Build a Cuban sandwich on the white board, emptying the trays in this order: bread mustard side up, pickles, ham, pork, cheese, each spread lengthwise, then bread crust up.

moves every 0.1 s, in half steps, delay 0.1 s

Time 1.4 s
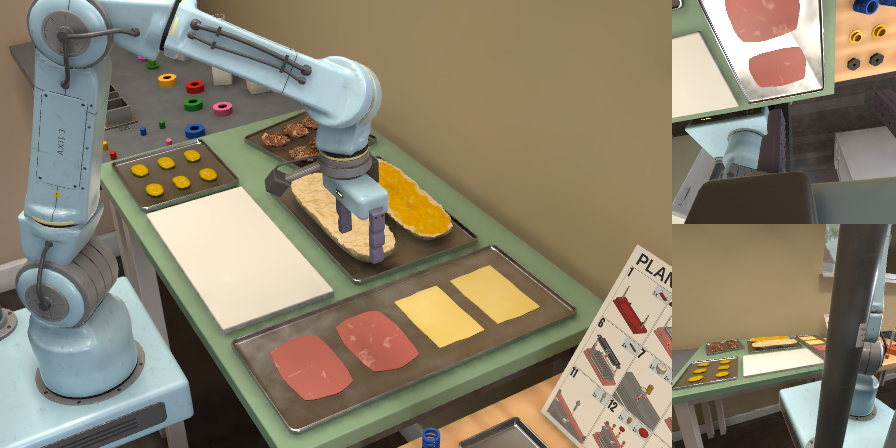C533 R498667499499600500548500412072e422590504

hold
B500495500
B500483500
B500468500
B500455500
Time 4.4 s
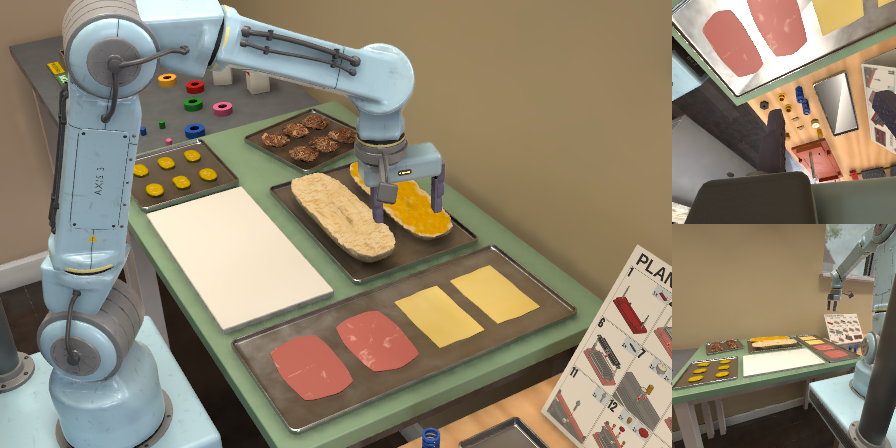C533 R510665506500600499593500536072e436590482

R495496546502448499500
R497498535502462499500
R497498520500480500500
hold
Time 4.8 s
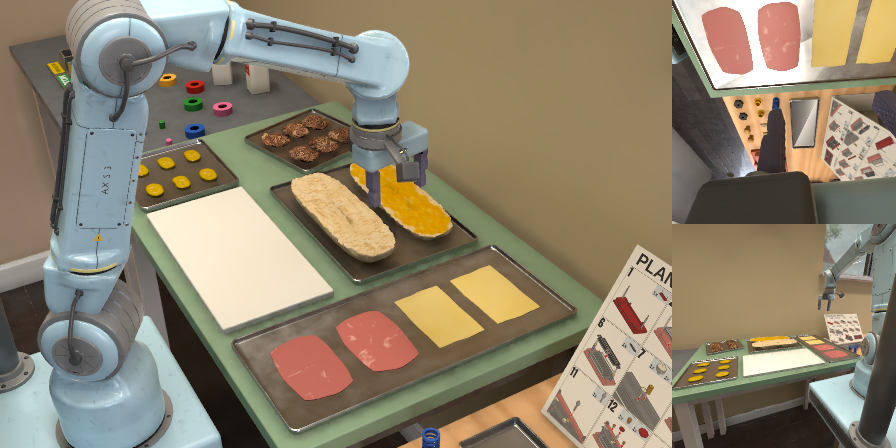C533 R510665514500600500579500562072e438590483

R500500500
hold
R501502504500500500484
R499510528502500499500
R499522558505502496500
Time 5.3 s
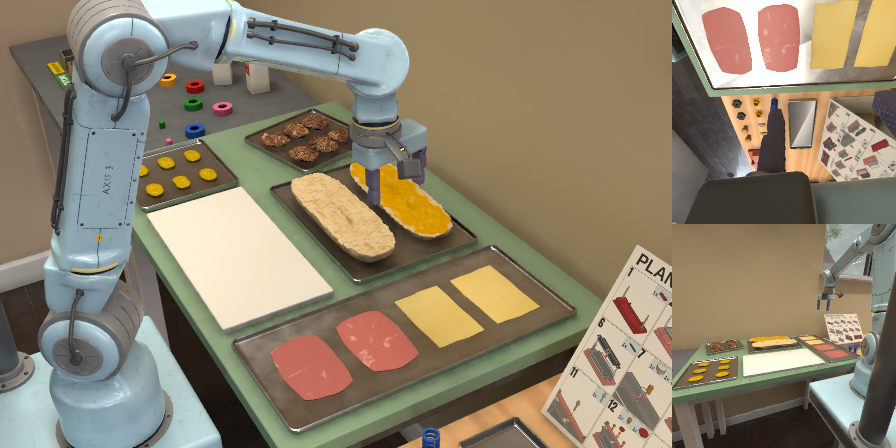C533 R510665515500600500579500562065e438590483

R501532590507506492500
R499538611507508490500
R497542621507508490500
R498544620509510488500
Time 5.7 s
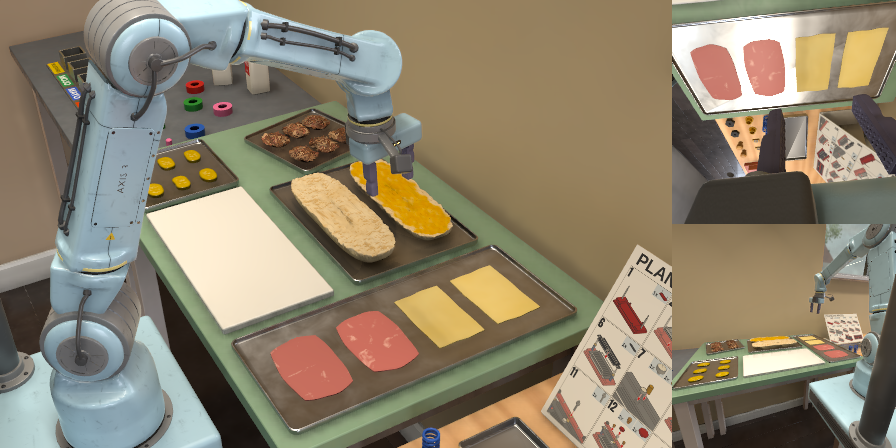C533 R509672535506600504581493558056e446593489

R499544621509510488500
R499544621509508488500
R499544621507508487500
R498546620507510487500
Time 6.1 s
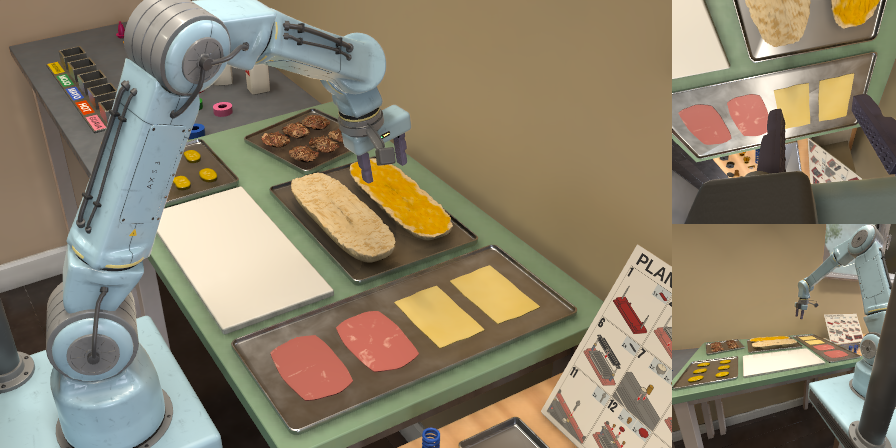C533 R509682561515598509583483552056e455598501

R499546621507510487500
R500548618507508487500e531544580
R500548616506508488500
R501548610507508490500
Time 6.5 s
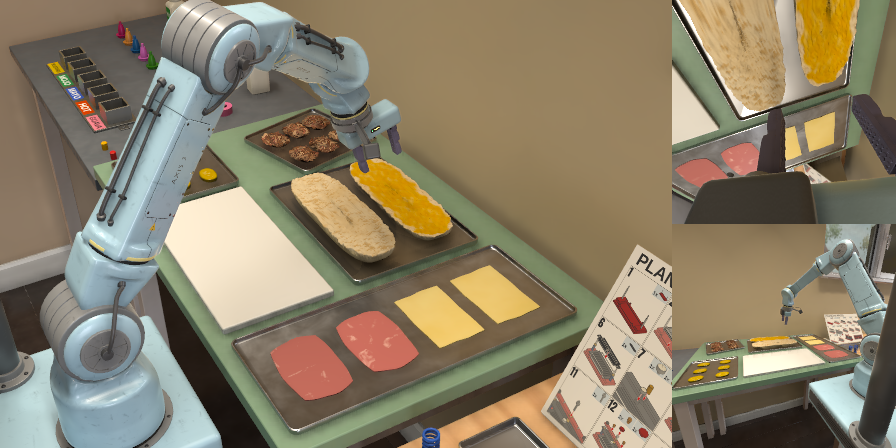C533 R508692587524596513585472546056e461608519

R501544590506506491500
R501536560504504492500
R501520532
hold
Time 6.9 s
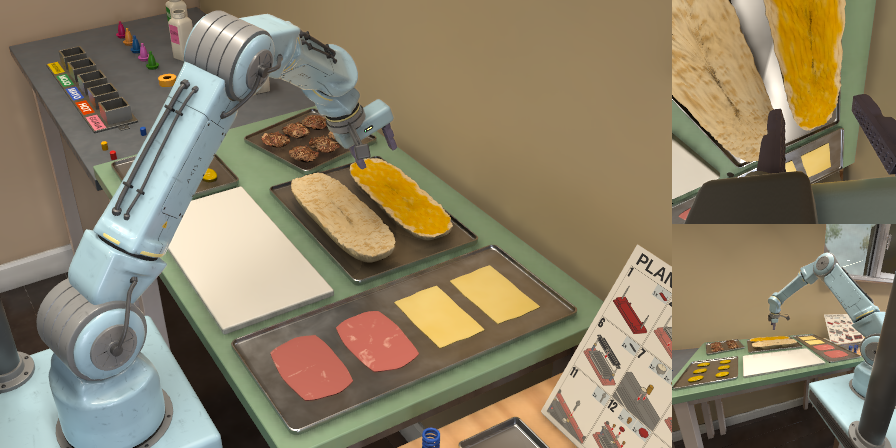C533 R507701604530594515585466541056e462615531

hold
hold
R504526502
R508552504
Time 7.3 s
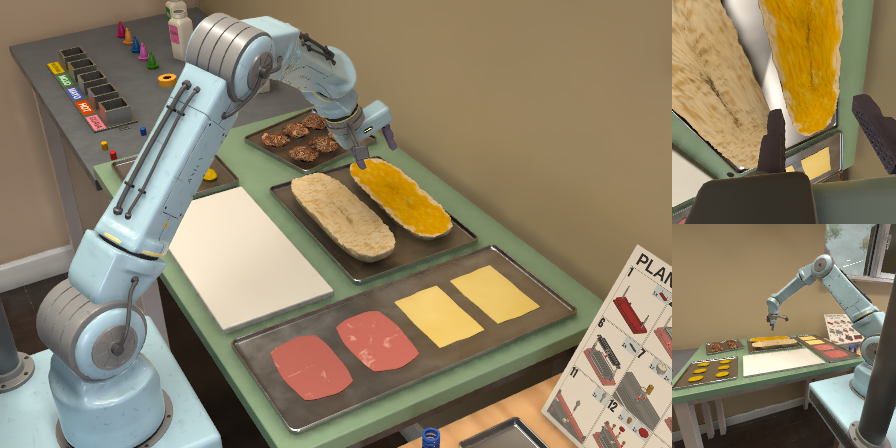C533 R508701604531594515584466541056e462616531

R512572506
R514576505
R511568504
R511554504
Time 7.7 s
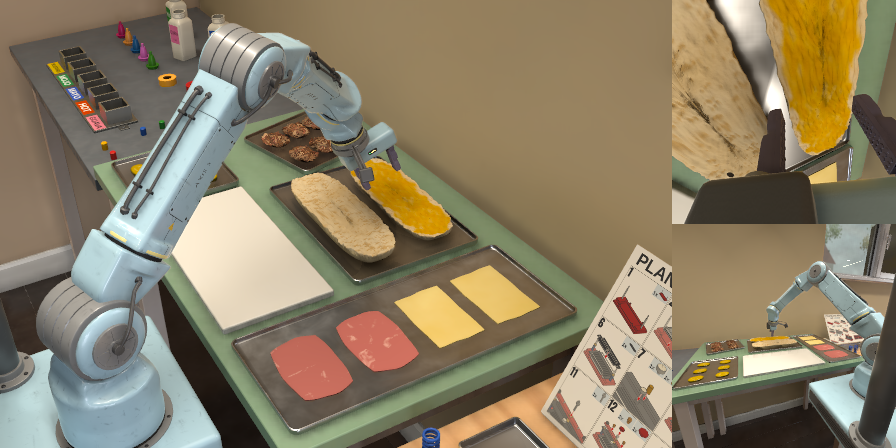C533 R510717605530594515584466541056e466623537

R511540504
R509534506
R505520504
hold
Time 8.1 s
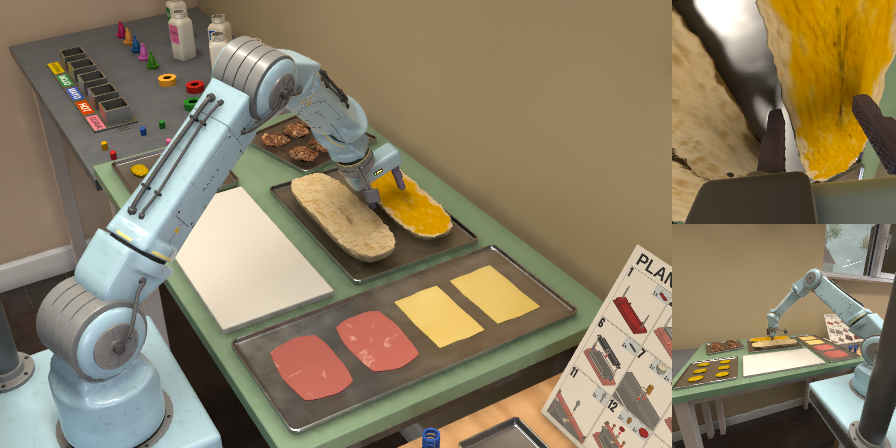C533 R512725606530594515584466541056e468628540

hold
hold
R501500502
R501504502
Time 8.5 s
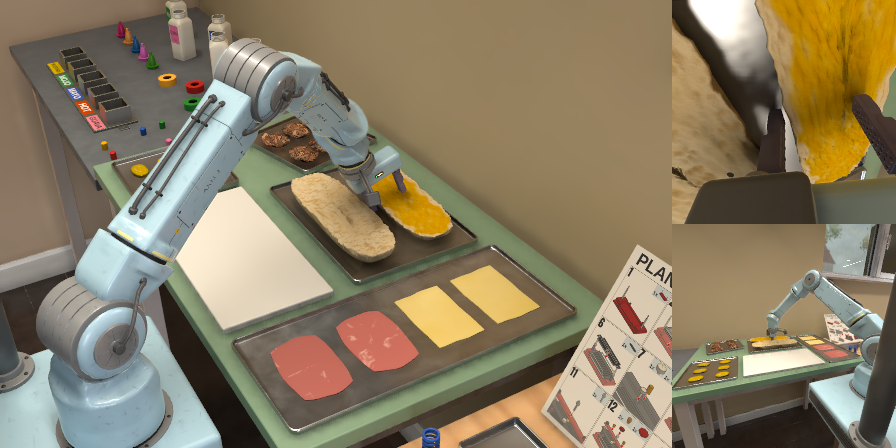C533 R512725606531594515584466541056e468628540

R503508500
R503508500
R503508500
R504510502
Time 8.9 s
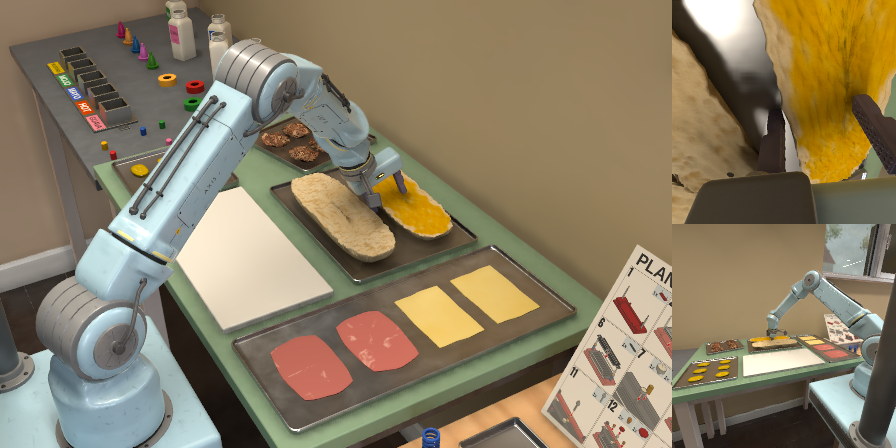C533 R513726607531594515584466541056e469629540

R500500500
hold
hold
hold
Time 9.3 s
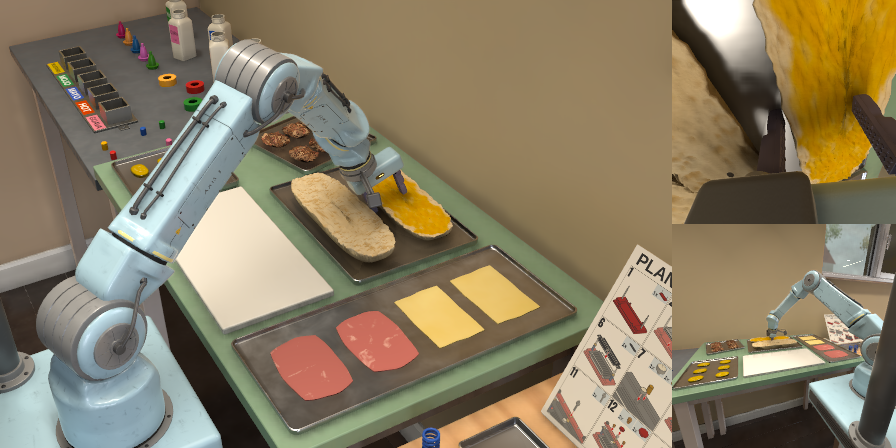C533 R513726607530594515584466541056e469629540

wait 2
R500500500500500500460
R501500502500500500460
R501500502500500500460
R500502500500500500464
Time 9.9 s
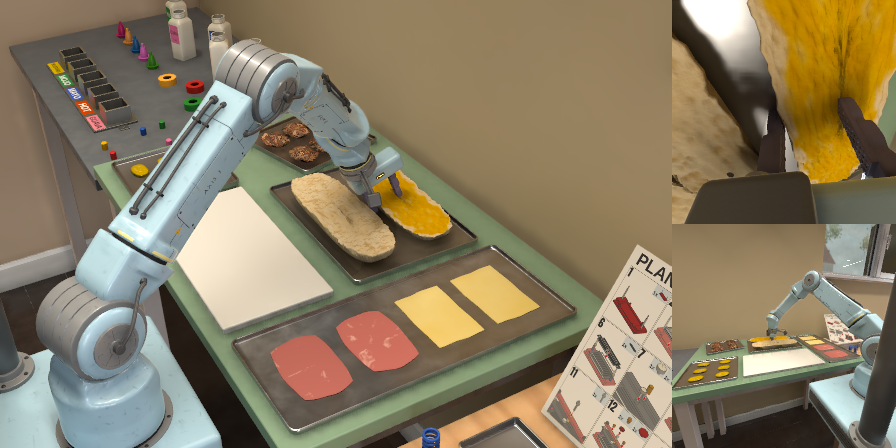C533 R513726607531594515584466541034e469629540

R497502500
hold
hold
R499508498498500501495
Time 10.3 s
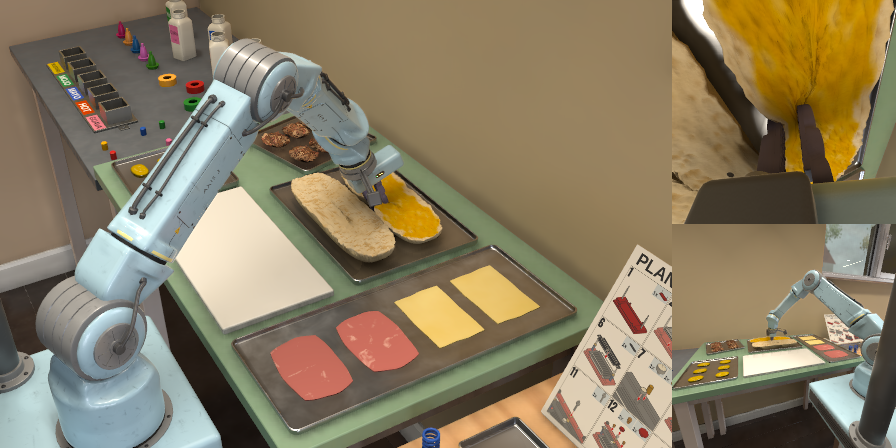C533 R513725607531594516584465541011e468628540

hold
hold
R499498498
R500486500
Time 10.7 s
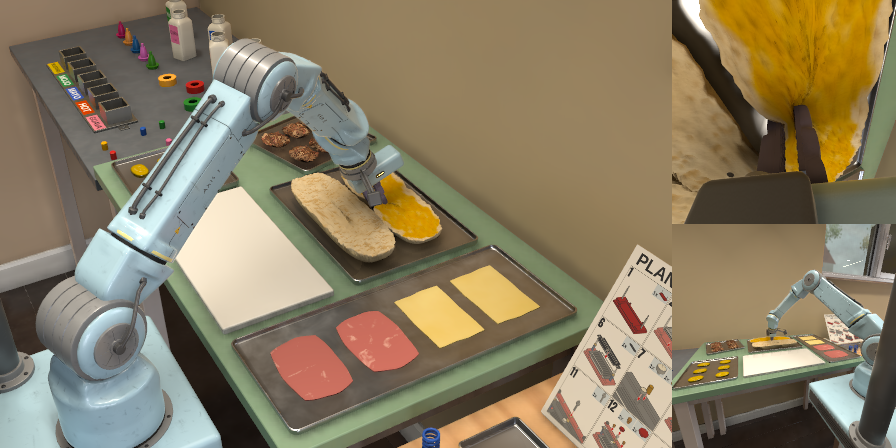C533 R513725607531594516584465541009e468628540

R504472502
R508456504
R512438506
R513424507
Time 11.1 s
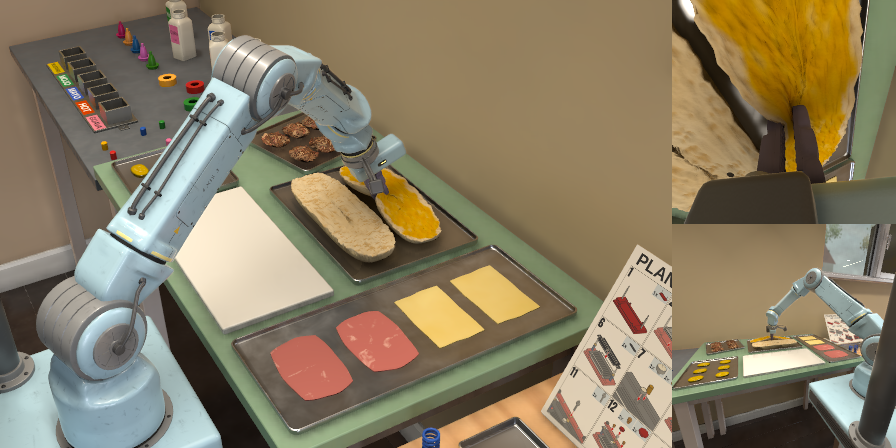C533 R514716608531594515584466542008e468625538

R511414504
R503410500
R476416488
R446426476
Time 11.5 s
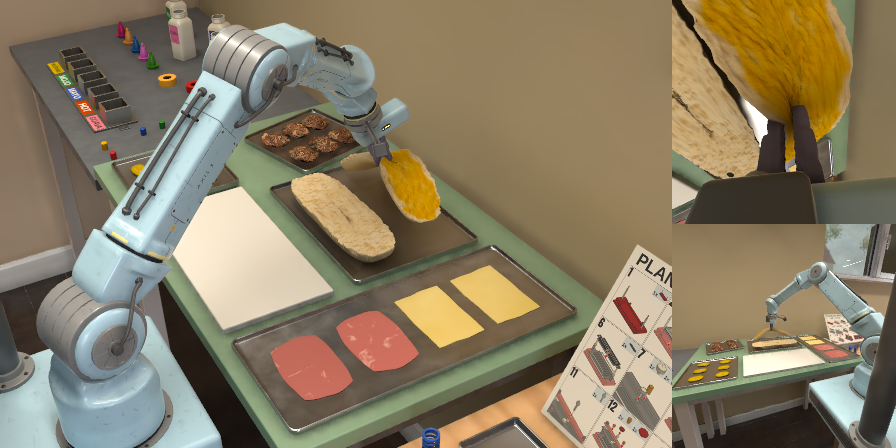C533 R514698607531594515584466541008e464618532

R423446465500498500500
R414464460
R410480455
R406488456
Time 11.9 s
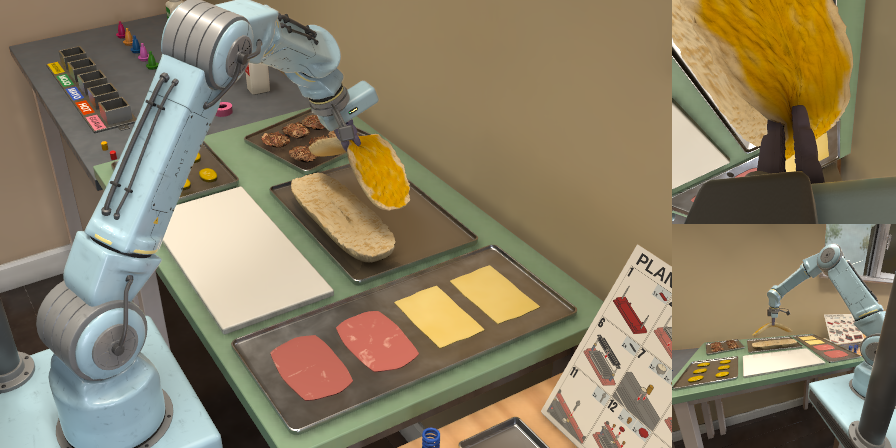C533 R497689599531594516584465542007e452605523

R406498456
R407504458498498501500
R409508456
R409514456
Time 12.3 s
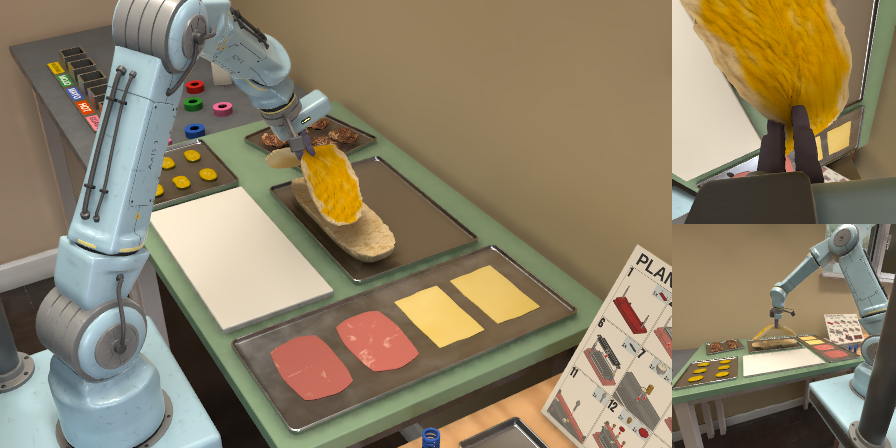C533 R476690589530594515584466543007e440597516

R409520456
R410526458500498500500
R413532458
R413540458
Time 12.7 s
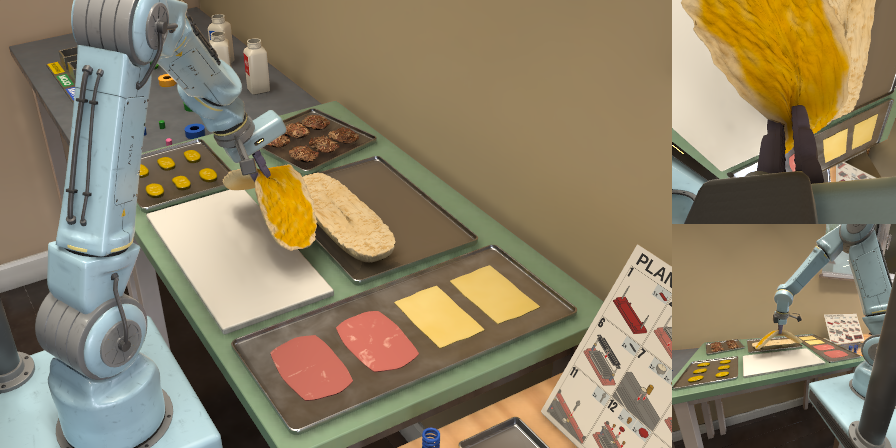C533 R457695579530594516583466543007e430593511

R421552462
R433564468
R450572478
R467574487
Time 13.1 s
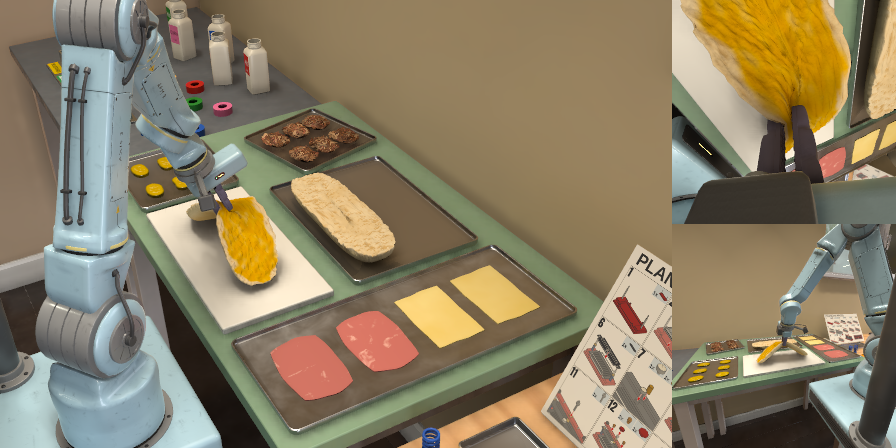C533 R443708572530594516583466544007e425594516

R480568490
R483562491
R487552493e496524548
R489542496500500500539
